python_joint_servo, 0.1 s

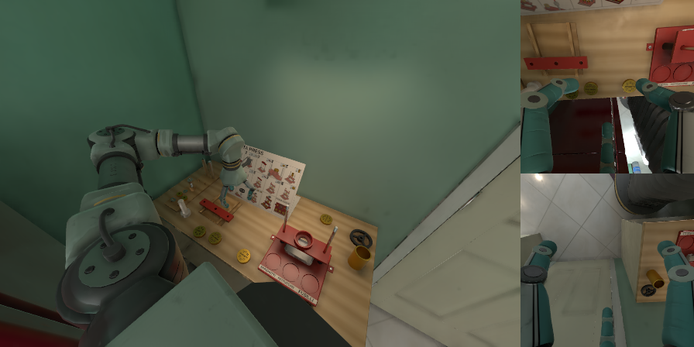R joints 80 59 -66 123 -136 134 126, 399 -287 339, 0 0 -100, 37 93 0, 142, tips 0 -82 147, 71 41 147, -71 41 147. L joints 86 84 -94 117 -125 100 -49, 359 451 244, 0 0 -100, 62 -79 0, 88, tips 0 52 147, 45 -26 146, -45 -26 146. Torso joints 457. Base. Head 44 39. Camera 87 60 744, 56 53 -64, 69 -72 0
right.servo_j([1.398, 1.026, -1.151, 2.151, -2.366, 2.344, 2.198])
right.gripper.move(0.142)
right.move_thumb(0.000, -0.082, 0.147)
right.move_index(0.071, 0.041, 0.147)
right.move_middle(-0.071, 0.041, 0.147)
left.servo_j([1.499, 1.466, -1.633, 2.046, -2.183, 1.747, -0.858])
left.gripper.move(0.088)
left.move_thumb(0.000, 0.052, 0.147)
left.move_index(0.045, -0.026, 0.146)
left.move_middle(-0.045, -0.026, 0.146)
torso.move(0.457)
base.move(0.000, 0.000, 0.000)
head.move(0.761, 0.687)

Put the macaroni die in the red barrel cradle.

right.servo_j([1.399, 1.025, -1.152, 2.149, -2.367, 2.344, 2.197])
left.servo_j([1.349, 1.569, -1.719, 2.066, -2.184, 1.477, -0.812])
left.move_middle(-0.046, -0.026, 0.146)
